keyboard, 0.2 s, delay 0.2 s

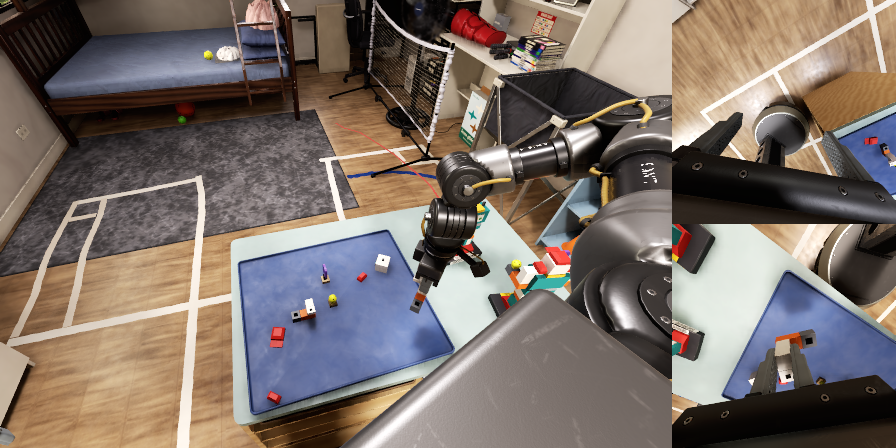R 209 609 401, -1 100 -1, -51 -1 -86, 19. L -460 479 30, 1 100 0, 46 -1 89, 110. Base. Camera 779, 0 72 70, 100 0 0

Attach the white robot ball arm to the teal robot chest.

R> d32 r27 w35 q5 x19
